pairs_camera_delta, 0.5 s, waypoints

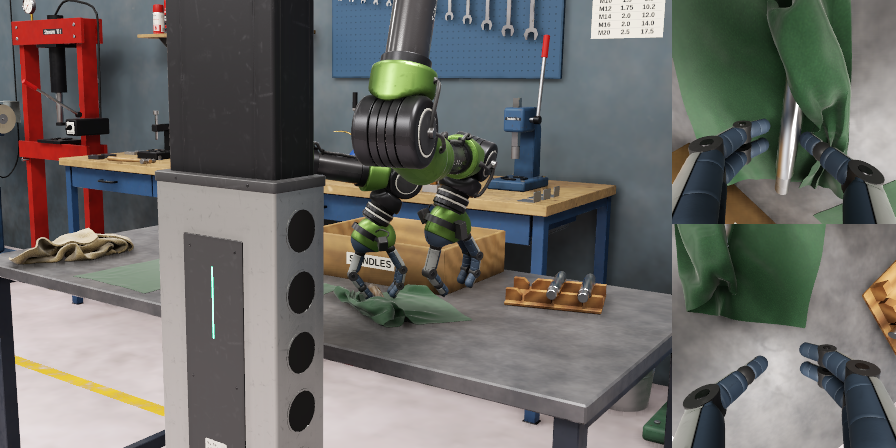R 217 108 1544, 17 91 39, 83 -34 45, 34, tips 0 -26 145, 12 25 147, -12 25 147. L 91 137 1722, 14 97 19, -98 16 -9, 32, tips 0 26 145, 12 -23 146, -12 -23 146. Base. Camera 458, 0 -99 -17

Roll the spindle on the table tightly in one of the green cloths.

R: position x=+0 y=+0 z=+0 grip=+1 thumb thumb_x=+0 thumb_y=+0 thumb_z=+0 index index_x=+0 index_y=+0 index_z=+0 middle middle_x=+0 middle_y=+0 middle_z=+0 | L: position x=-2 y=+6 z=+0 rotation rx=-0.1 ry=+0.0 rz=+0.0 grip=-5 thumb thumb_x=+0 thumb_y=-4 thumb_z=+0 index index_x=+0 index_y=+4 index_z=+0 middle middle_x=+0 middle_y=+4 middle_z=+0 | base forward=+0 left=+0 turn_left=+0.0
